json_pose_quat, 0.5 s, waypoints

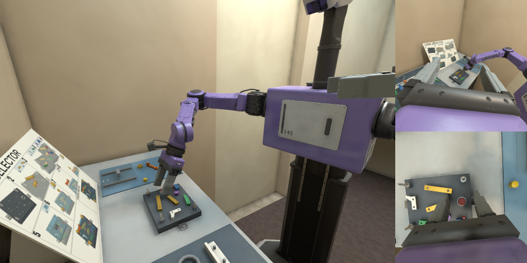R 555 -295 40, 45 -4 -89, -10 -100 0, 56. L 446 145 402, 39 -92 -9, -92 -39 -3, 94. Base. Camera 822 230 429, -61 -73 -31, -76 65 -2
{"right": {"position": [0.555, -0.295, 0.040], "rotation": [0.011, 0.971, -0.048, 0.232], "gripper": 0.056}, "left": {"position": [0.446, 0.145, 0.402], "rotation": [0.363, 0.610, -0.417, 0.567], "gripper": 0.094}, "base": [0.000, 0.000, 0.000]}

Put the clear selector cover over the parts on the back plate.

{"right": {"position": [0.577, -0.360, 0.079], "rotation": [0.014, 0.970, -0.062, 0.233]}}
